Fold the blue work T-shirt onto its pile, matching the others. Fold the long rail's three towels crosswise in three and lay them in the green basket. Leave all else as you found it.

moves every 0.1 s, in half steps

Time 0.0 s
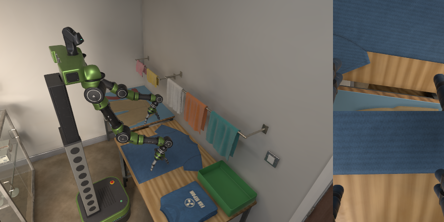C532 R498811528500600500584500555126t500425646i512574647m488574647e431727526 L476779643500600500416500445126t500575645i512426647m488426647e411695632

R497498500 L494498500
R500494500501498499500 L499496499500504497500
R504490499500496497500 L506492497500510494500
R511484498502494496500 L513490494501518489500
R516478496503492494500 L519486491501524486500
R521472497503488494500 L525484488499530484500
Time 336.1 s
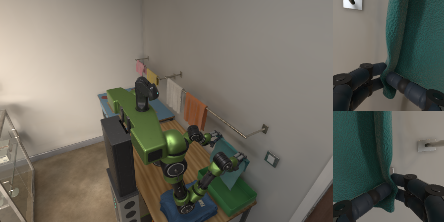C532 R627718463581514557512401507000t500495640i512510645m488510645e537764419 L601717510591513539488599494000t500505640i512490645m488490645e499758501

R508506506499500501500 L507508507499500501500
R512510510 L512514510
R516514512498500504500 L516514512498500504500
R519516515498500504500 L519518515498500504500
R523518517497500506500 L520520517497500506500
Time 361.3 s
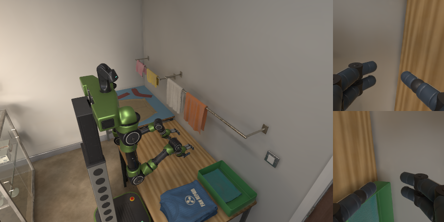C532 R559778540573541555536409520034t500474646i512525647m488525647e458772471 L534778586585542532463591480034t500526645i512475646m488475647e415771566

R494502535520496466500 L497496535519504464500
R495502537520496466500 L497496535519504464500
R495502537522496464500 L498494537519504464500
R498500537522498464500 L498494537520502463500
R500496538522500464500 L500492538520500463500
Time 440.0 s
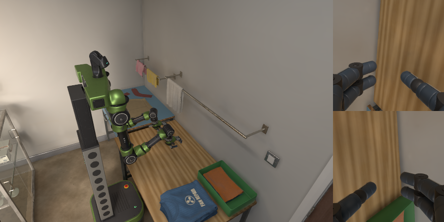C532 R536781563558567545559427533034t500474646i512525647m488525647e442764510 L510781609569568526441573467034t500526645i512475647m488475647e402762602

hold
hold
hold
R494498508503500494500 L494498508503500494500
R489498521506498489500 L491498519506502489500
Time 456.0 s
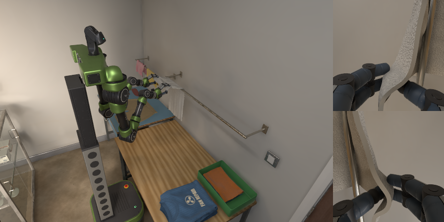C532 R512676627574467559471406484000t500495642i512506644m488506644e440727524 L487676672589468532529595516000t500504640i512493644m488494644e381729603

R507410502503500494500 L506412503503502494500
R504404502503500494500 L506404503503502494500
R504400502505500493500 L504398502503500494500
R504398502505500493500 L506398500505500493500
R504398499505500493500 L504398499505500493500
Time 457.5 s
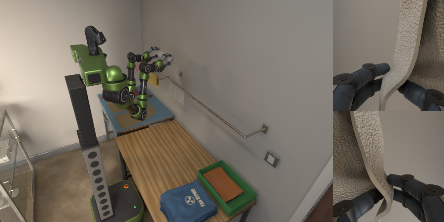C532 R514613628568452556457413477000t500495642i512506644m488506644e456707563 L489614673583452528543587524000t500504640i512493644m488494644e421711640

R495398491505500490500 L493396493505500490500
R492398491506500492500 L492396491505500490500
R489398488508500490500 L489398488506500492500
R484400488506500492500 L485400487506500492500
R480402483505500490500 L480400483505500490500
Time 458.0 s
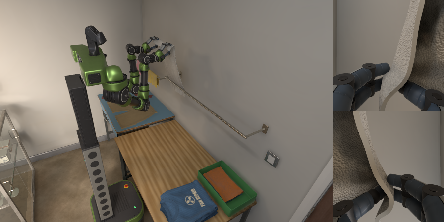C532 R513594627565446554452416473000t500495642i512506644m488506644e461694575 L487594672580446526548584526000t500504640i512493644m488494644e433695651

R475406482505500490500 L475406482505500490500
R471414480505500493500 L473414482506500492500
R471424480505500493500 L471424480505500493500
R473434479505500493500 L473434482505500493500
R475446482 L475444482
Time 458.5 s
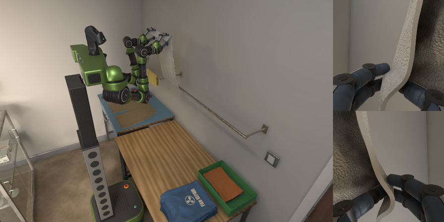C532 R507576624561441552447420471000t500495642i512506644m488506644e461681584 L482576669576440524553580529000t500504640i512493644m488494644e440680659

R480456483503500494500 L480456483503500494500
R486472488 L488472487
hold
L497494494
hold
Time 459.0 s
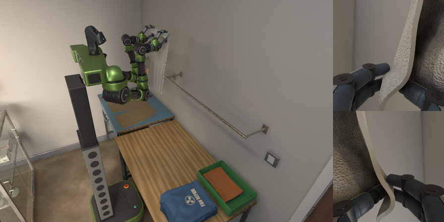C532 R505571623560439551446421470000t500495642i512506644m488506644e460677586 L480571668575439524554579530000t500504640i512493644m488494644e441675662

hold
hold
L497496494
R496498493 L498496491
hold
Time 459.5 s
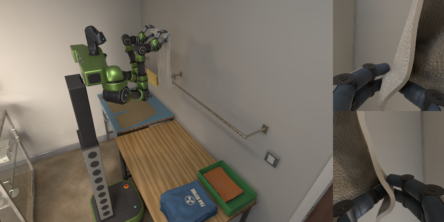C532 R505571623560439551446421470000t500495642i512506644m488506644e460677586 L480571668575439524554578530000t500504640i512493644m488494644e441675662

hold
hold
L497498494
hold
hold
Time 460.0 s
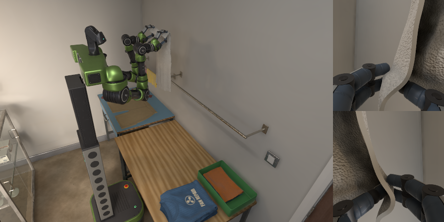C532 R504571622560439551446421470000t500495642i512506644m488506644e460677586 L480571668575439524554578530000t500504640i512493644m488494644e441675662

hold
hold
hold
hold
hold
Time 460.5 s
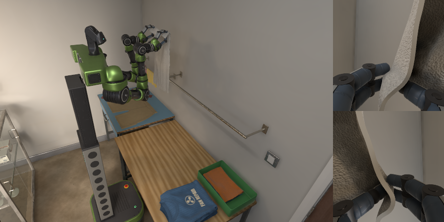C532 R504571622560439551446421470000t500495642i512506644m488506644e460677586 L479571668575439524554578530000t500504640i512493644m488494644e441675662

R504512496500500503500 L503512497500500503500
R511528498 L510528499
R518546499498500504500 L517546501498500504500
R524560500497500506500 L524558500497500506500
R530572500495500507500 L530572500495500507500
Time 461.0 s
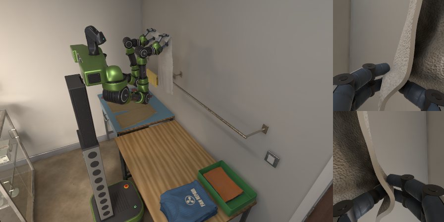C532 R508579623562441552448420471000t500495642i512506644m488506644e461682583 L483579669577441525552580529000t500504640i512493644m488494644e440681658

R534584499495500507500 L534584499495500507500
R537592496497500508500 L536592497497500508500
R537598493495500510500 L537598493495500510500
R536600489495500510500 L535600487495500510500
R533602483495500510500 L533602483495500510500
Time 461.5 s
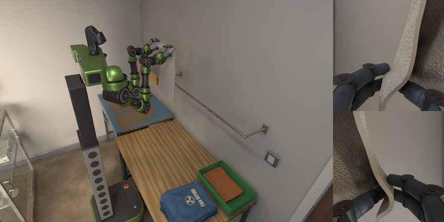C532 R516600623565447554453415474000t500495642i512506644m488506644e462696572 L491600668581447526547584526000t500504640i512493644m488494644e434698646

R529604476495500510500 L528602477494500511500
R524602470495500510500 L525602471494500511500
R524600464494500511500 L523600463494500511500
R525598459494500511500 L525598459494500511500
R528596453494500511500 L526596455494500511500
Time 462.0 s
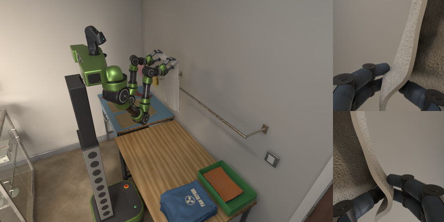C532 R522622617569454556460411478000t500495642i512506644m488506644e461710556 L497622662585455529540589522000t500504640i512493644m488494644e424713631

R528596450494500511500 L528594450494500511500
R529594449494500511500 L529594449494500511500
R529592449494500511500 L531592448494500511500
R529594452492500512500 L528594450494500511500
R525596453494500514500 L526596452494500514500
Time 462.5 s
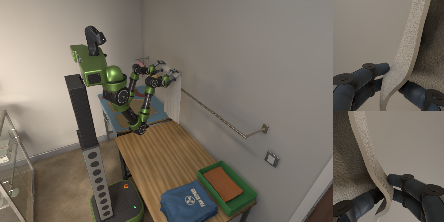C532 R528642607573463558467407482000t500495642i512506644m488506644e457720538 L503642652588463531533593518000t500504640i512493644m488494644e413722617

R519596453492500515500 L519596453492500515500
R514596453491500517500 L514596453491500517500
R505592452491500517500 L504592451491500517500
R497588452491500517500 L497590452491500517500
R491580454491500517500 L491580454491500517500
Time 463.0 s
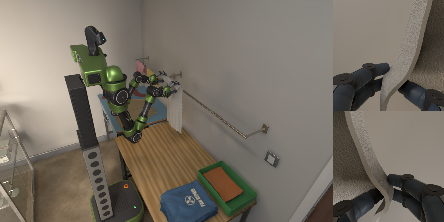C532 R531663597576476560479403488000t500495642i512506644m488506644e449726523 L505663642591476533521597512000t500504640i512493644m488494644e401727608

R488570457492500515500 L486570458492502515500
R487558465492500512500 L487556465492500512500t500478487
R487546471494500511500 L489546473494500511500
R490528483 L491528484
Li500521489m500520489
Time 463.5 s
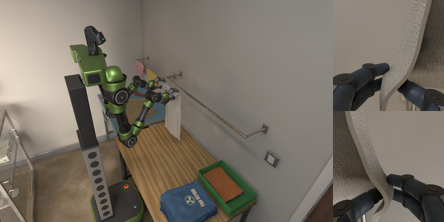C532 R529673591577484561486401492000t500495642i512506644m488506644e442729515 L503673636593485534514599508000t500504640i512493644m488493644e393728605

L496502496t500478486
hold
hold
hold
hold
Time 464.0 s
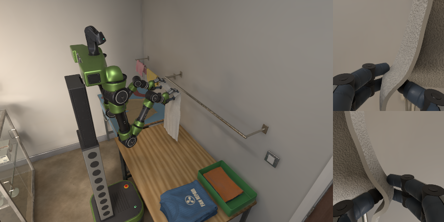C532 R528674591578485561487401492000t500495642i512506644m488506644e442729514 L503674636593485534513599507000t500504640i512493644m488493644e392728605

L497498500
R499498501 L497498503
hold
hold
R497498500
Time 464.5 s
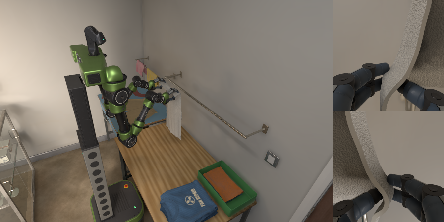C532 R529674591578485561487401492000t500495642i512506644m488506644e442729515 L503674636593485534513599507000t500504640i512493644m488493644e392728605

hold
R496498498
hold
hold
hold
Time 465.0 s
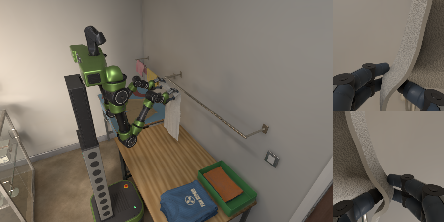C532 R528674591578485561487401492000t500495642i512506644m488506644e442729515 L503674636593485534513599507000t500504640i512493644m488493644e392728605

hold
hold
hold
hold
hold
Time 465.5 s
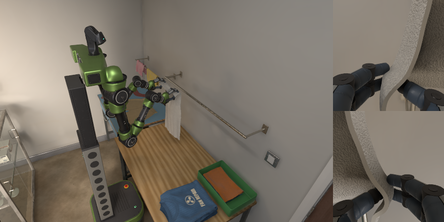C532 R528674591578485561487401492000t500495642i512506644m488506644e442729515 L503674636593485534513599507000t500504640i512493644m488493644e392728605

hold
hold
hold
hold
hold
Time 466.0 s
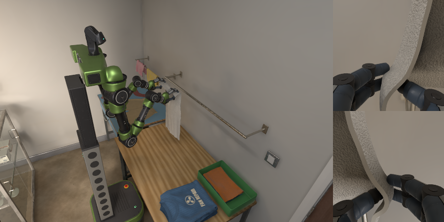C532 R528674591578485561487401492000t500495642i512506644m488506644e442729515 L503674636593485534513599507000t500504640i512493644m488493644e392728605

hold
hold
hold
hold
hold
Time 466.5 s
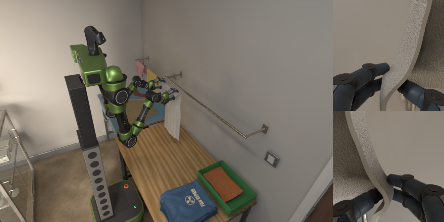C532 R528674591578485561487401492000t500495642i512506644m488506644e442729515 L503674636593485534513599507000t500504640i512493644m488493644e392728605

hold
hold
hold
hold
hold
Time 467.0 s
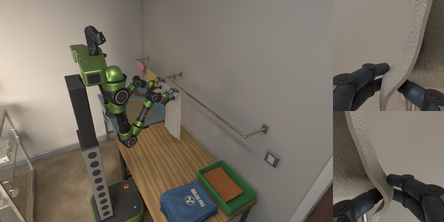C532 R528674591578485561487401492000t500495642i512506644m488506644e442729515 L503674636593485534513599507000t500504640i512493644m488493644e392728605

hold
hold
hold
hold
hold
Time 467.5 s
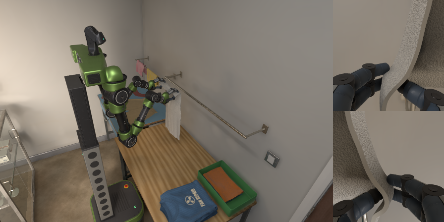C532 R528674591578485561487401492000t500495642i512506644m488506644e442729515 L503674636593485534513599507000t500504640i512493644m488493644e392728605

hold
hold
hold
hold
hold
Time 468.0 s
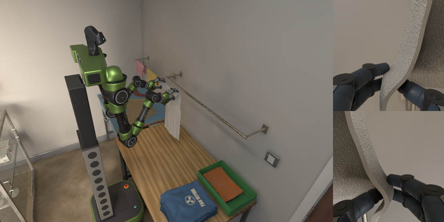C532 R528674591578485561487401492000t500495642i512506644m488506644e442729515 L503674636593485534513599507000t500504640i512493644m488493644e392728605

R496510498499500501500 L496510498499500501500
R496520498497500503500 L494522497
R494534497496500504500 L494534497497500506500
R493540495497500506500 L493540495497500506500
R490546495495500507500 L493546495495500507500
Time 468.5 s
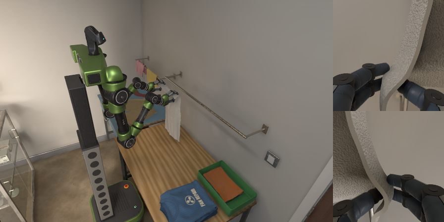C532 R528679591578488561489401494000t500495642i512506644m488506644e440729512 L503678636593488534511599506000t500504640i512493644m488493644e389729604

R489552494495500510500 L490552495495500510500
R486560494495500510500 L488558492494500511500
R485568492494500511500 L485564492494500511500
R481572491492500512500 L482570489492500512500
R478576488491500514500 L478576488492500512500
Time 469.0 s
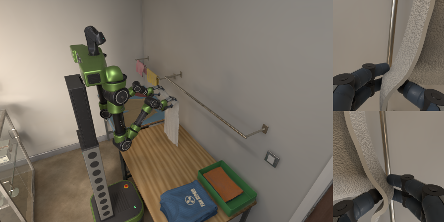C532 R526692590579496562496400498000t500495642i512506644m488506644e433729506 L501691635594496534503600502000t500504640i512493644m488493644e381729603

R472578485489500515500 L472578485492500515500
R468580483491500517500 L468578483491500517500
R463578480489500518500 L463578480489500518500
R460576477489500518500 L459576475488500519500
R455572474488500519500 L455574474488500519500
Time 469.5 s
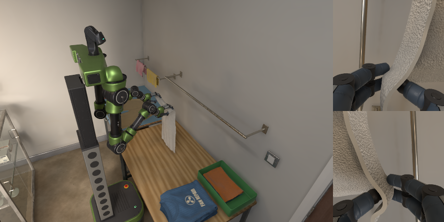C532 R518711586578511561510401506000t500495642i512506644m488506644e426729498 L493710631593512534490599494000t500504640i512493644m488493644e370729601

R450570472488500519500 L453570472489500521500
R448566469489500521500 L449566471489500521500
R445564469489500521500 L445564469489500521500
R443562468489500521500 L443560468489500521500
R441560467489500521500 L441560467489500521500
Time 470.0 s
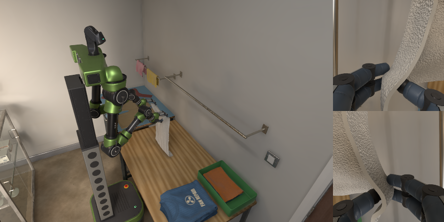C532 R507725580575528560524404514000t500495642i512506644m488506644e419727489 L482725625590528533475596486000t500504640i512493644m488493644e359727600

R442558466488500519500 L439558466488500519500
R439558466488500519500 L439558466488502519500
R439558466488500519500 L439558466488500519500
R441558465489500521500 L442558466489500521500
R442558466489500521500 L442560466489500521500
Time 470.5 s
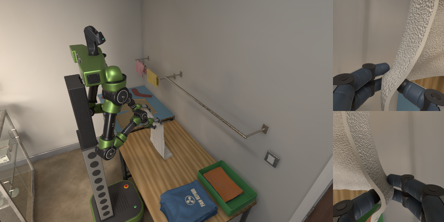C532 R494738573570543557538410521000t500496642i512506644m488506644e413723479 L470738618585543529462590479000t500504640i512493644m488493644e348724601

R443560468489500521500 L443562468489500521500
R445562469488500519500 L443562468488500519500
R443562468488500519500 L445562469488500519500
R443562468489500521500 L443562468488500519500
R443562468489500521500 L445562469489500521500
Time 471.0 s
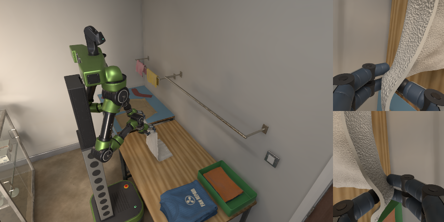C532 R482752566563557553551418528000t500496642i512506644m488506644e410719471 L457751611578557525450581471000t500504640i512493644m488493644e339720603

R445562469489500521500 L443562468489502521500
R445562469488500519500 L445562469491502519500
R445562469488500519500 L445560469489500518500
R445562469489500518500 L443562468488500519500
R443562468489498521500 L443562468488500519500
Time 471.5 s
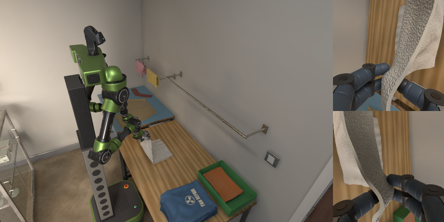C532 R470765559554569547561429534000t500496642i512506644m488506644e410716464 L445765604569569520439571466000t500503640i512493644m488493644e333717606

R443562468489500521500 L443562468488500522500
R443560468488500522500 L445560469488500522500
R443560468486500523500 L445560469486500523500
R445560469487500525500 L445560469486500523500
R448558469487500525500 L445560469486500523500
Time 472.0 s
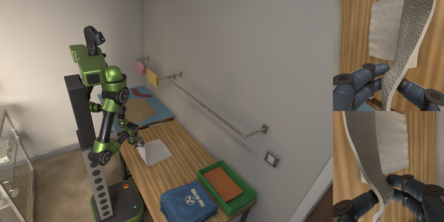C532 R458778552542581541572443540000t500496641i512506644m488506644e412714459 L433778598557581514428557460000t500503640i512493644m488493644e330715610

R449556471488500522500 L449556471488500522500
R452552474488498522500 L452552474488502522500
R456546475488498519500 L456546475488502519500
R460542477489500518500 L461542478489500518500
R466538480491500517500 L466538480491500517500
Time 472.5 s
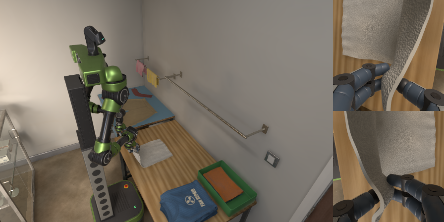C532 R448789547529589534579457544000t500496641i512506644m488506644e413714458 L423789592544589507421543456000t500503640i512493644m488493644e329714612

R468534483492500515500 L470534482492500515500
R472530485494500514500 L472528485492500512500
R478524488495500510500 L477524486494500511500
R485516492 L485516492
R493508495498500504500
